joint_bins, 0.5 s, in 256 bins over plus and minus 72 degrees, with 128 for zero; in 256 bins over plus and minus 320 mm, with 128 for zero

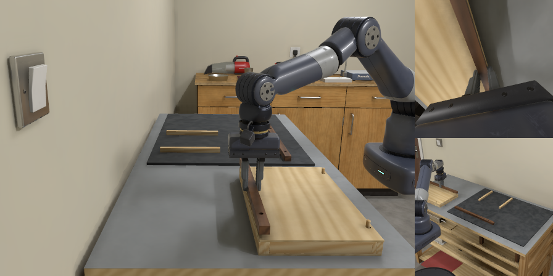R joints -32 65 39 0 76 -57, 601 337 60, 0 0 -100, 100 -1 0, 19. Torso joints 514. Base. Camera 725 1182 409, -2 -96 -27, -100 2 1

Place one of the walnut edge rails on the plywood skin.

128 129 129 128 126 128 79 128 128 128 128
